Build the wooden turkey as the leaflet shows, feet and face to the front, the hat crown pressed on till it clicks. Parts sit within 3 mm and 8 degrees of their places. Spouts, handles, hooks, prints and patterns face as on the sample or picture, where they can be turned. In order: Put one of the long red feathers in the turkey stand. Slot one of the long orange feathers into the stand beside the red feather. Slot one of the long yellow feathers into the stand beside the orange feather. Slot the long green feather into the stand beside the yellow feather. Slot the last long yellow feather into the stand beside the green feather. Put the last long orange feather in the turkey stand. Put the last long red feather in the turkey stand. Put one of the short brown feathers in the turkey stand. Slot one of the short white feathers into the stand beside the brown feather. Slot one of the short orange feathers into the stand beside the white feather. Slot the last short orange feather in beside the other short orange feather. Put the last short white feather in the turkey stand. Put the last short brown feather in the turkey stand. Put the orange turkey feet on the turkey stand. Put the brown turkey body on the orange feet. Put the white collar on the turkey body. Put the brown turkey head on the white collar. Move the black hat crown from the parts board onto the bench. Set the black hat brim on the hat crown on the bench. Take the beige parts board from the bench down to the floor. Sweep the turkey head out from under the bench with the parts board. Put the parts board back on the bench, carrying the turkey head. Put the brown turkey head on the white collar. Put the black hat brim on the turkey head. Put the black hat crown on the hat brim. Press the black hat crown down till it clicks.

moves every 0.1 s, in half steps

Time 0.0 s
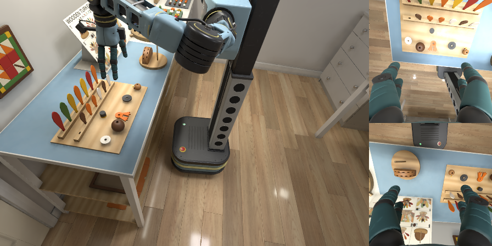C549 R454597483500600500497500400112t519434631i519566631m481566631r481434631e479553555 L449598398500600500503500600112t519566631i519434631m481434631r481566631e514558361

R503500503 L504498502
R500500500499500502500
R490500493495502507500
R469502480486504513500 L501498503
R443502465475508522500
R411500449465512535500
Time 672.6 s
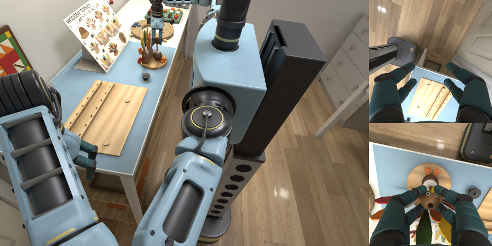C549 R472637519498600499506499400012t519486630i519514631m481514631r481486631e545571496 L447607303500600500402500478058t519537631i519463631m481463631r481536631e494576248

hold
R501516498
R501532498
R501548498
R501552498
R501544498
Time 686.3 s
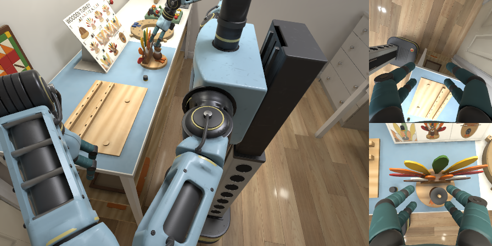C549 R472631511459591508517499598059t519462631i519538631m481537632r481463631e561551486 L447607303500600500402500478058t519537631i519463631m481463631r481536631e493576248

R491558372490520461500
R480572372489522459500
R472576375487522460500
R468574376486522461500
R469572383486522466500
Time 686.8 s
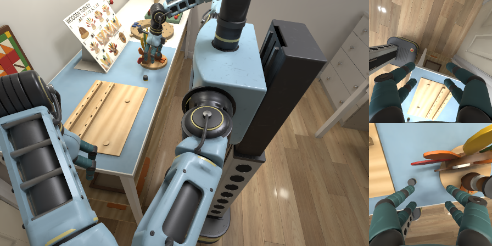C549 R469643488484599505529500596059t519462631i519538631m481538632r481463631e546561494 L447607303500600500402500478058t519537631i519463631m481463631r481536631e494576248

R475568405489518474500
R484560435493512482500
R492542462
hold
hold
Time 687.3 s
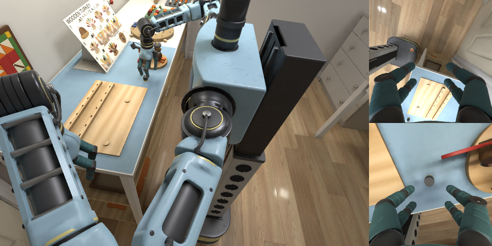C549 R465655473500600500538500592059t519462631i519538631m481538632r481463631e535582497 L447607303500600500402500478058t519537631i519463631m481463631r481536631e494576248

hold
hold
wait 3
R501498503
hold
hold
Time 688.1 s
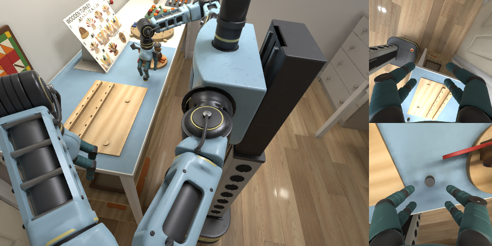C549 R465655473500600500538500592059t519462631i519538631m481538632r481463631e535582497 L447607303500600500402500478058t519537631i519463631m481463631r481536631e494576248

R502500501
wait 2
R503514499t500505500i500495500m500490499r500505500
R502530496
R502544496t500505500i500495500m500495500r500505500
R502552496t500505500i500495500m500496500r500505500
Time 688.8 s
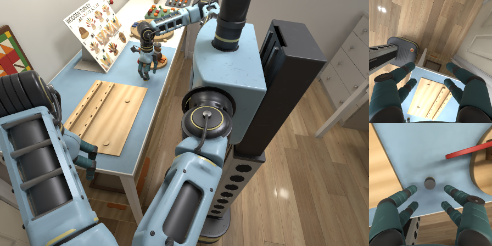C549 R465660473500600500538500592049t519468631i519533631m481530631r481467631e535584497 L447607303500600500402500478058t519537631i519463631m481463631r481536631e494576248

R503550499t500505500i500495500m500498500r500505500
R503542499t500503499i500495499m500494499r500505499
R503526499500500500500t500512497i500481495m500480495r500519495
Rt500505499i500492499m500493499r500507499
Rt500498501i500503501m500505501r500497501
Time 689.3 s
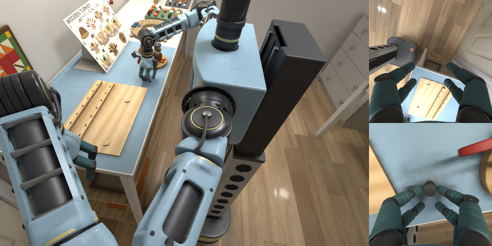C549 R465667473500600500538500592026t519477630i519520629m481518629r481480629e534588497 L447607303500600500402500478058t519537631i519463631m481463631r481536631e494576248

Ri500508502
hold
hold
Rt500509500i500492500
Rt500511500i500490500
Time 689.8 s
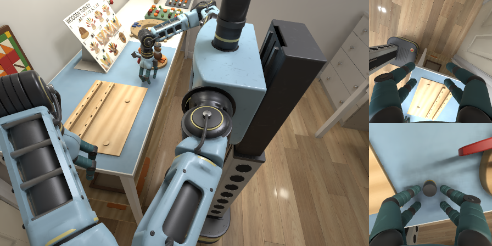C549 R465667473500600500538500592035t519474631i519526631m481527631r481472631e534588497 L447607303500600500402500478058t519537631i519463631m481463631r481536631e494576248

hold
hold
Rt500504500i500494500
Rt499506499i500491499
Rt499507498i500488498
Rt499509497i500486497
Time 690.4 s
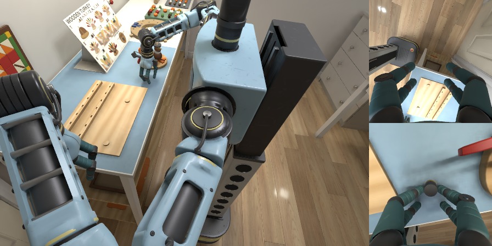C549 R465667473500600500538500592021t518482632i519519632m481527631r481472631e534588497 L447607303500600500402500478058t519537631i519463631m481463631r481536631e494576248

Ri500484495
Rt501510496i500484494
hold
hold
R502482501
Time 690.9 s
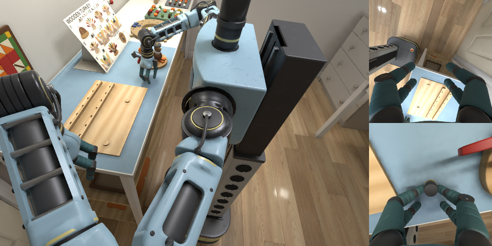C549 R465667473500600500538500592020t519483631i519519632m481527631r481472631e534588497 L447607303500600500402500478058t519537631i519463631m481463631r481536631e494576248

R502460505
R507434525500496500500
R514418549500492500500
R520410571500488500500
R525408589500484500500
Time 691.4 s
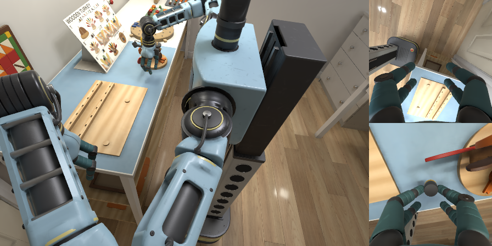C549 R467653480500600500534500594020t519483631i519519632m481527631r481472631e537578497 L447607303500600500402500478058t519537631i519463631m481463631r481536631e494576248

R529408597500484500500
R530410599500482500500
R531412602500484500500e537436483
R532416605500482500500
R532422609500484500500
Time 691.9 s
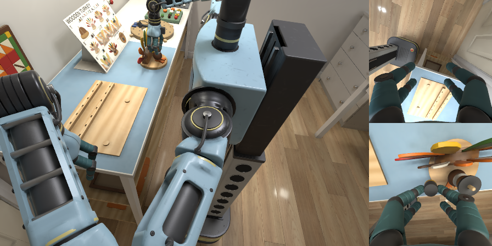C549 R472638498500600500524500597020t519483631i519519632m481527631r481472631e545561495 L447607303500600500402500478058t519537631i519463631m481463631r481536631e494576248

R532430609501484498500
R530450599501486498500
R525472584501486498500
R517500557
R511518531
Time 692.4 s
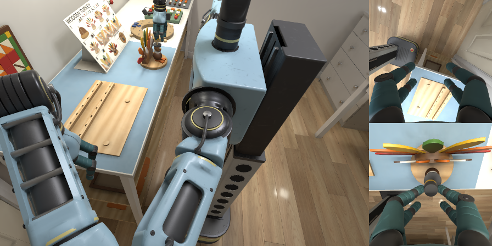C549 R477630518500600499514501599020t519483631i519519632m481527631r481472631e548559493 L447607303500600500402500478058t519537631i519463631m481463631r481536631e494576248

R506522511
hold
R502506501502500501500
hold
hold
hold
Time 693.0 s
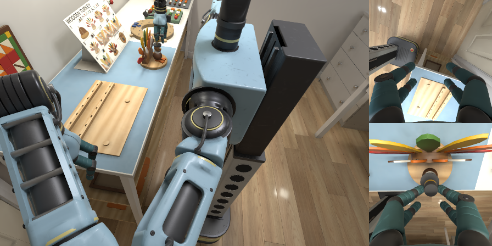C549 R477632519500600500514500599020t519483631i519519632m481527631r481472631e547559494 L447607303500600500402500478058t519537631i519463631m481463631r481536631e494576248

R502500496502500501500
R500502494504500502500
R500506494504502502500
R502510496
R501512498
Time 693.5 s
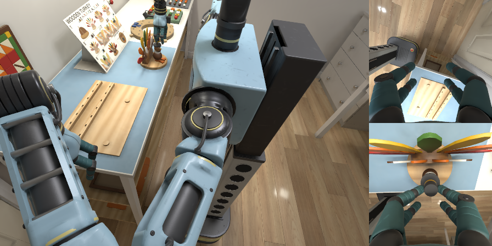C549 R477633518500600502514498599020t519483631i519519632m481527631r481472631e547559494 L447607303500600500402500478058t519537631i519463631m481463631r481536631e494576248

R501514498
R503514499
R503514499
R503512499
hold
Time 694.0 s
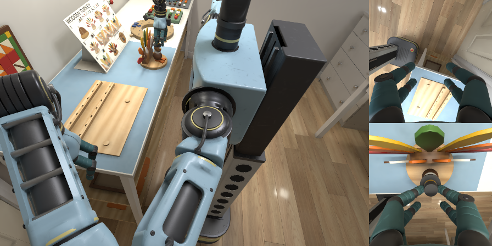C549 R477636518500600501515499599020t519483631i519519632m481527631r481472631e547560494 L447607303500600500402500478058t519537631i519463631m481463631r481536631e494576248

hold
hold
hold
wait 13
Rt500501500i500499499
R501498498t500501500i500499500
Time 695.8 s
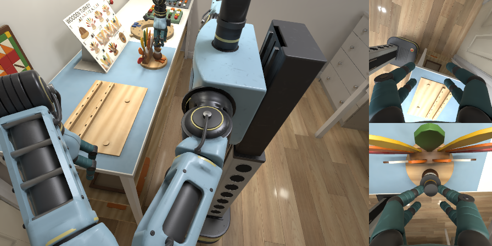C549 R477636518500600502515499599020t519482631i519519632m481527631r481472631e547560494 L447607303500600500402500478058t519537631i519463631m481463631r481536631e494576248

R501496498t500498500i500502500m500502500r500498500
R503494499t500496500i500503500m500505500r500495500
R503486499t500490499i500510499m500506500r500494500
R503476499i500508499m500502500r500498500
R501470498498498499500t500495500i500505499m500497500r500503500
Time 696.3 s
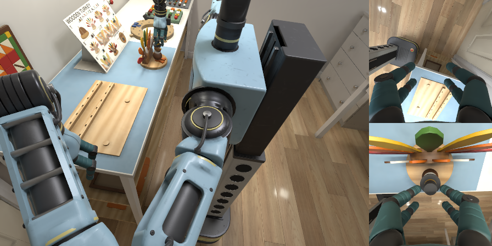C549 R477635518500600502515498599038t519473631i519527632m481532631r481468631e547559494 L447607303500600500402500478058t519537631i519463631m481463631r481536631e494576248

R501468498i500501499
R501476498
Rr500502500
R503494499
hold
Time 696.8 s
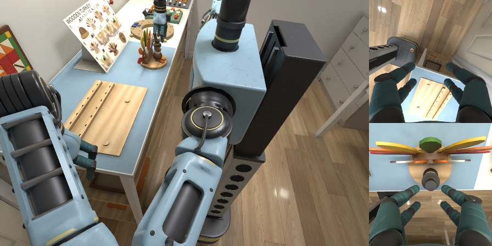C549 R477631518500600501514499599040t519472631i519528631m481528631r481472631e547559493 L447607303500600500402500478058t519537631i519463631m481463631r481536631e494576248

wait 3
Rt500505500i500495500m500495500r500505500
hold
Rt500505500i500495500m500495500r500505500
Rt500505500i500495500m500495500r500505500
Rt500505500i500495500m500495500r500505500
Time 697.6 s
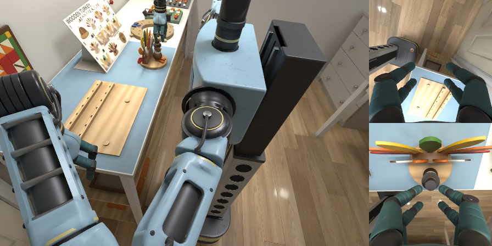C549 R477631518500600501514499599030t519477631i519523631m481523631r481477631e547558493 L447607303500600500402500478058t519537631i519463631m481463631r481536631e494576248

Rt500505500i500495500m500495500r500505500
Rt500505500i500495500m500495500r500505500
Rt500505500i500495500m500495500r500505500
Rt500505500i500495500m500495500r500505500
Rt500505500i500495500m500495500r500505500
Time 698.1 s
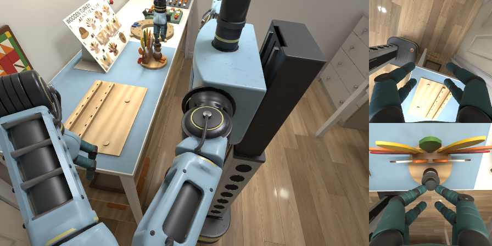C549 R477631518500600501514499599013t519486631i519515631m481515631r481485631e547559493 L447607303500600500402500478058t519537631i519463631m481463631r481536631e494576248

Rt500505500i500495500m500495500r500505500
Ri500495500m500495500r500505500
Rt500507497i500490496m500490496r500510496
Rt500501500i500499500m500499500r500501500
Ri500501501m500501501r500499501
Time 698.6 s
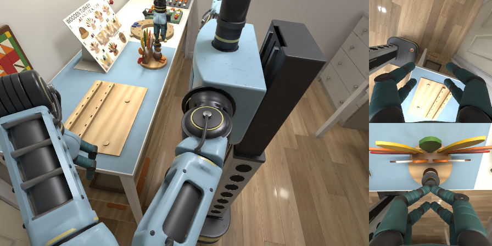C549 R477631518500600501514499599000t519492630i519508630m481508630r481492630e547559493 L447607303500600500402500478058t519537631i519463631m481463631r481536631e494576248

Rt500498501
Rm500501501
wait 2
R502502501
R501506503498502499500
R501510503
R502512501
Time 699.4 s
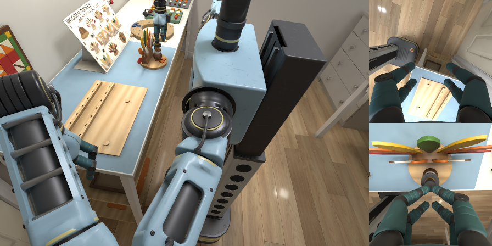C549 R477632518501600500514500599002t519491631i519510631m481510631r481490631e547559494 L447607303500600500402500478058t519537631i519463631m481463631r481536631e494576248

R502514501
R503516499
R503520499500500500500i500499500
R502522501
R502522501
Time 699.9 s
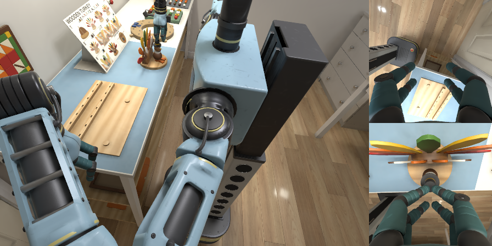C549 R477632518499600501515499599002t519491631i519510631m481510631r481490631e547559494 L447607303500600500402500478058t519537631i519463631m481463631r481536631e493576248

Rt500499501
hold
hold
R502488501499500497500t500485501i500512501m500512500r500488500
R504454500500500500500t500470500i500528500m500524500r500476500
R514420497t499453497i500545498m500534500r500466500
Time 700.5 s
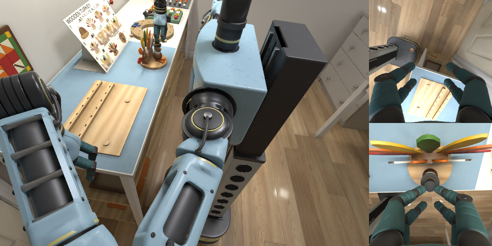C549 R477631518499600501515500599026t519478632i519520632m481519632r481481632e548559493 L447607303500600500402500478058t519537631i519463631m481463631r481536631e493576248

R529396493t500469498i500532498m500529499r500471499
R556400487t500488499i500516499m500519499r500481499
R573412485t500501501
R575434486i500500501
R567450489
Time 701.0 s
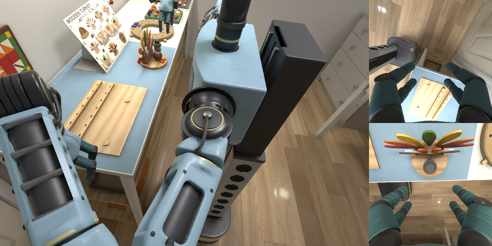C549 R486613517498600502515499599082t518451630i519549631m481548631r481452631e557549487 L447607303500600500402500478058t519537631i519463631m481463631r481536631e494576248

R546470493
hold
hold
hold
hold
hold
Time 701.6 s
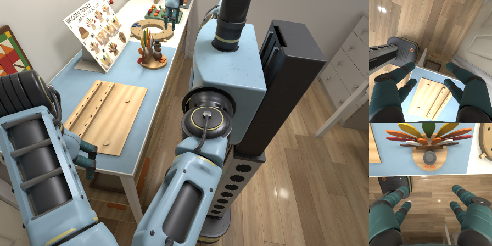C549 R491610516499600501515499599081t518451631i519549631m481548631r481452631e561546484 L447607303500600500402500478058t519537631i519463631m481463631r481536631e493576248

B497500500
B486500500
B472500500
B457500500
B447500500
